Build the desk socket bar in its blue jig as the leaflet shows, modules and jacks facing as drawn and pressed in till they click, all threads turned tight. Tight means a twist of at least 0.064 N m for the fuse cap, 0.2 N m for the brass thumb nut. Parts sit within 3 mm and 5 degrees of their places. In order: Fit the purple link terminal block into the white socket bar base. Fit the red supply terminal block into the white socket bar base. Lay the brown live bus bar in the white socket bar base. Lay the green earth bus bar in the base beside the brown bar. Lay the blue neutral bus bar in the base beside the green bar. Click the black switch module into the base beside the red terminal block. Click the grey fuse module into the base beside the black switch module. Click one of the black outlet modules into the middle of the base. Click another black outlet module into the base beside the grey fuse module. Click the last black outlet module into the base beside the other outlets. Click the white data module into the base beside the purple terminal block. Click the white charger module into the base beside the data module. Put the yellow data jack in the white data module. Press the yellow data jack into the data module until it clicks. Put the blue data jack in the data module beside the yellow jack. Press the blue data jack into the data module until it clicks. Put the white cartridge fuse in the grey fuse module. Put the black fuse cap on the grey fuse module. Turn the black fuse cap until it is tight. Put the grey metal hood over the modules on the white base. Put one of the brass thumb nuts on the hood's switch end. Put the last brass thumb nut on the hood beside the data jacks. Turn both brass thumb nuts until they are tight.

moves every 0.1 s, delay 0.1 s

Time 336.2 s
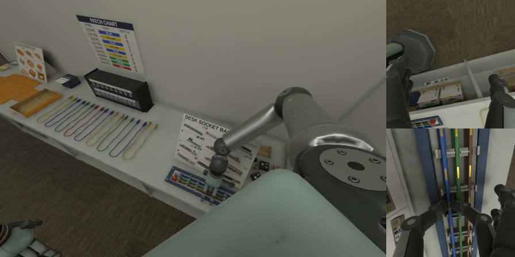C549 R522701318495599490459489410000t500488644i523577645m500505645r477578645e577575341 L369655260500600500429500571126t500576645i523426647m500426647r477426647e356548196 E470550

R500498499
Rt500499500
Rm500501500
R501499500t500497500i500502499m500503500r500502499
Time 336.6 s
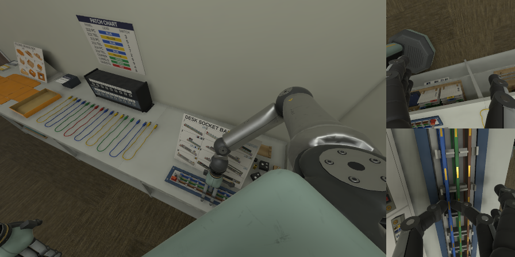C549 R522700318495599490459489410003t500486645i523577645m500507646r477578645e577575341 L369655260500600500429500571126t500576645i523426647m500426647r477426647e356548196 E470550

Rt500497499m500504500
hold
Rt500500499i500505498m500504500r500505498
R501495499t500501500
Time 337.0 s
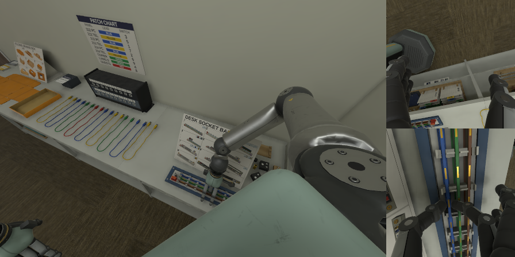C549 R522700318495599490459489410008t500484644i523580644m500510645r477580644e577575341 L369655260500600500429500571126t500576645i523426647m500426647r477426647e356548196 E470550

R501485499t500502500
R501475500t500501501i500509495m500502501r500508495
R501466499i500513492m500502501r500513492
R501466499500500499500t500499501i500513491r500513491
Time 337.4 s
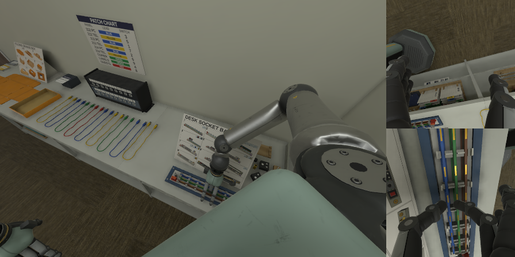C549 R522690318495599490459489410010t500485645i523589639m500513646r477589639e581570340 L369655260500600500429500571126t500576645i523426647m500426647r477426647e356548196 E470550

R500473500i500512492r500512491
R500482500i500509493
Rr500508493
R501498499
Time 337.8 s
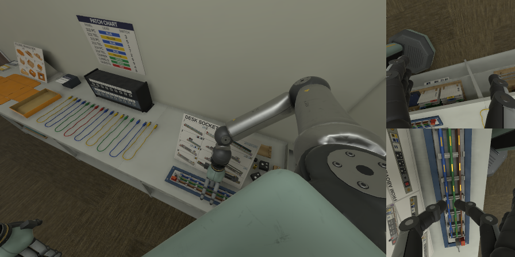C549 R522682318496599490459489410012t500484645i523600631m500514646r477597634e584566340 L369655260500600500429500571126t500576645i523426647m500426647r477426647e356548196 E470550

Rm500501500r500504496
Ri500501499r500502498
Rr500501499 B502501501
Rr500504497 B508505502
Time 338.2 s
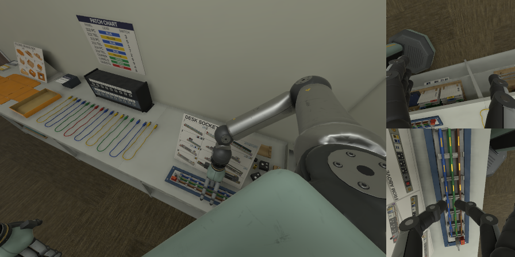C549 R522682318496599490459489410012t500484645i523602629m500514646r477600632e583566340 L369655260500600500429500571126t500576645i523426647m500426647r477426647e356548196 E470550

B518512504
Rr500502498 B527518506
B535523508
B542528509
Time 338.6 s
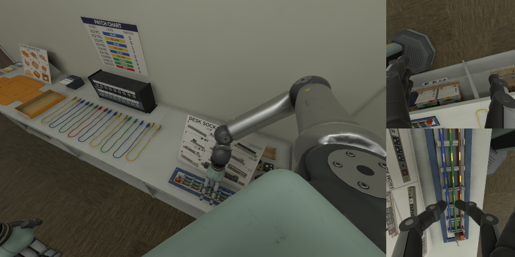C549 R521682319496599490459489410012t500484645i523603629m500514646r477603629e579566343 L368655260500600500429500571126t500576645i523426647m500426647r477426647e352548198 E470550

B548532511
B551534512
B553536512
B554537512
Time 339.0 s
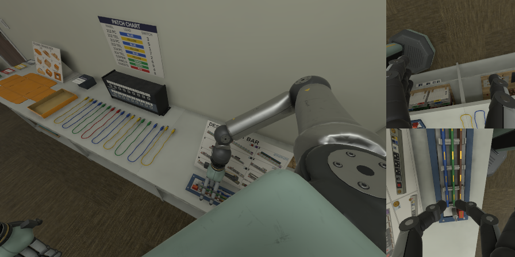C549 R522682318496599490459489410013t500484645i523603629m500514646r477603629e579566342 L369655260500600500429500571126t500576645i523426647m500426647r477426647e353548197 E470550

B552535512
B551534511
B546531510
B540527509
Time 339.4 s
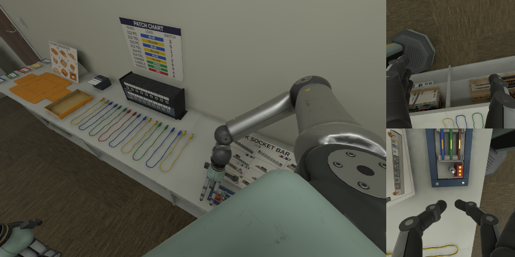C549 R522682318496599490459489410013t500484645i523603629m500514646r477603629e584566340 L370655259501600500429500571126t500576645i523426647m500426647r477426647e357548195 E470550

B533522508
B525516506
B515510503
B507505501
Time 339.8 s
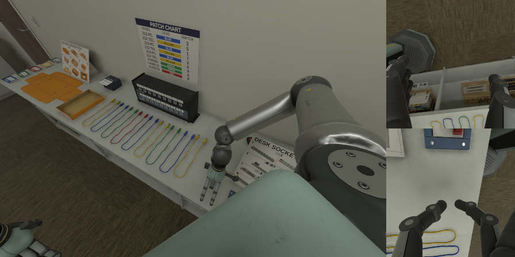C549 R523682318496599490458489410013t500484645i523603629m500514646r477603629e585566340 L370655259501600500429501571126t500576645i523426647m500426647r477426647e357548195 E470550

hold
hold
hold
hold
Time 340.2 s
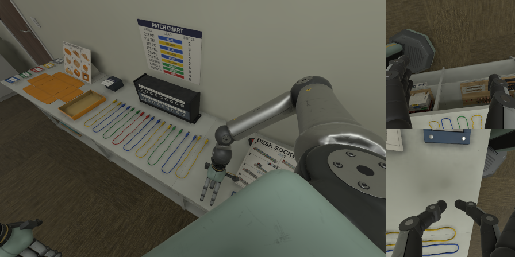C549 R522682318496599490459489410013t500484645i523603629m500514646r477603629e583566340 L369655260500600500429500571126t500576645i523426647m500426647r477426647e356548196 E470550

hold
hold
hold
hold
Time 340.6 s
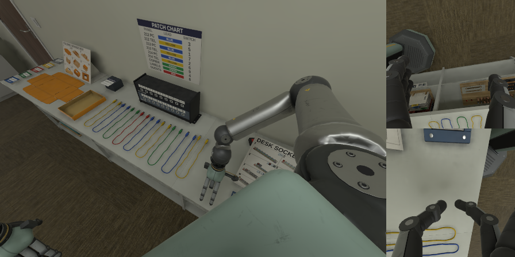C549 R522682318496599490459489410013t500484645i523603629m500514646r477603629e584566340 L370655260500600500429500571126t500576645i523426647m500426647r477426647e357548196 E470550

hold
Rt500492503i500497503m500507503r500497503
Rt500475506i500488509m500525506r500488509
Rt500457504i500478514m500543504r500479514
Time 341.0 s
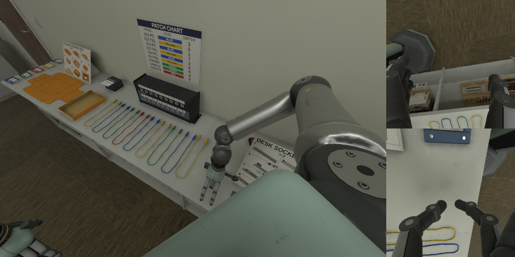C549 R522682318496599490459489410018t500482646i523602630m500517648r477602630e583566340 L369655260500600500429500571126t500576645i523426647m500426647r477426647e356548196 E470550

Rt500450499i500475515m500543500r500476515
Rt500461496i500481510m500535496r500481510
Rt500476495m500524494
Rt500486495m500514496
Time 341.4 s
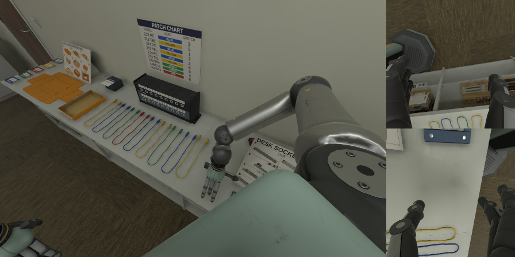C549 R522682318496599490459489410117t500432648i523576646m500567649r477576646e583566340 L369655260500600500429500571126t500576645i523426647m500426647r477426647e356548196 E470550

Rt500492497
R500498500t500496498i500498500m500500499r500498500
R500489500t500502499i500495500m500495500r500495500
R502479501t500507499i500492500m500492500r500492500
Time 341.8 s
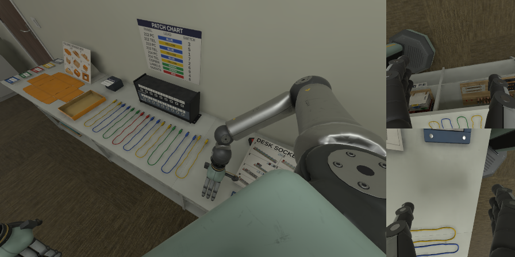C549 R522681318496599490459489410126t500426645i523573647m500572647r477573647e584565340 L369655260500600500429500571126t500576645i523426647m500426647r477426647e356548196 E470550

R508477514501506500500t500509500i500490500m500490500r500490500
R516482531501513499500t500510500i500489500m500489500r500489500
R523491544501520499500t500509500i500489500m500489500r500489500
R527498553502526499500t500508500i500489500m500489500r500489500
